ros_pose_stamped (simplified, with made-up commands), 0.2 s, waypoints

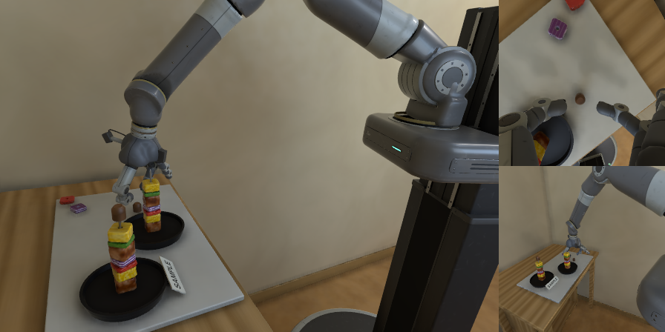R 741 -111 62, 18 -12 -98, -34 -94 5, 48, tips 0 -36 158, 30 124 157, 0 34 160, -30 125 157. Base. Camera 548 671 443, -13 -93 -35, -99 11 7
pose: {position: {x: 0.7408, y: -0.1112, z: 0.0617}, orientation: {x: 0.980, y: -0.168, z: 0.099, w: 0.044}}
gripper: {position: 0.0475}
thumb: {thumb_x: 0.0000, thumb_y: -0.0364, thumb_z: 0.1576}
index: {index_x: 0.0303, index_y: 0.1245, index_z: 0.1568}
middle: {middle_x: 0.0000, middle_y: 0.0344, middle_z: 0.1604}
ring: {ring_x: -0.0303, ring_y: 0.1247, ring_z: 0.1569}
base: {forward: 0.0000, left: 0.0000, turn_left: 0.000}

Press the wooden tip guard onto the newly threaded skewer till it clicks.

pose: {position: {x: 0.7408, y: -0.1111, z: 0.0583}, orientation: {x: 0.980, y: -0.168, z: 0.099, w: 0.044}}
gripper: {position: 0.0463}
thumb: {thumb_x: 0.0000, thumb_y: -0.0345, thumb_z: 0.1576}
index: {index_x: 0.0303, index_y: 0.1245, index_z: 0.1567}
middle: {middle_x: 0.0000, middle_y: 0.0320, middle_z: 0.1599}
ring: {ring_x: -0.0303, ring_y: 0.1254, ring_z: 0.1567}
base: {forward: 0.0002, left: 0.0000, turn_left: 0.000}
